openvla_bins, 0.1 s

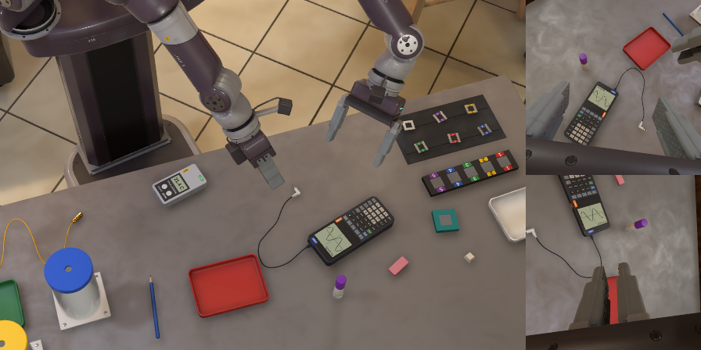R 21 6 1687, 43 70 57, 35 45 -82, 14. L 175 -53 1667, -36 86 36, -84 -47 28, 94. Camera 1695, 2 -51 -86

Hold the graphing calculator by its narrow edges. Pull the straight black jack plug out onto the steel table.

139 131 129 125 118 132 38 130 137 132 125 138 137 255
